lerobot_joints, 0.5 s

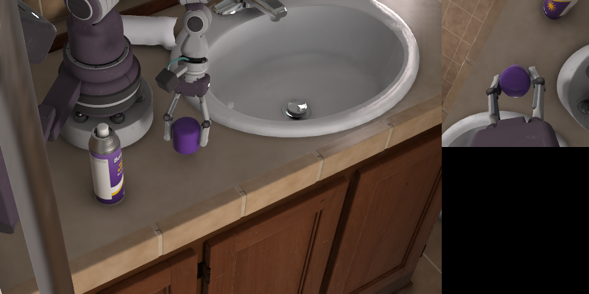R joints 12 29 27 144 34 11 95, 162 -55 56, 2 -36 -93, -100 -4 0, 45. Camera 361 -827 881, -12 67 -73, 97 23 5
{"j1.pos": 11.6, "j2.pos": 29.2, "j3.pos": 27.2, "j4.pos": 144.0, "j5.pos": 34.3, "j6.pos": 11.5, "j7.pos": 94.5, "grip.pos": 48}

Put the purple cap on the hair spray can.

{"j1.pos": 27.9, "j2.pos": -8.7, "j3.pos": 18.6, "j4.pos": 135.2, "j5.pos": 31.4, "j6.pos": 54.1, "j7.pos": 78.1, "grip.pos": 39}
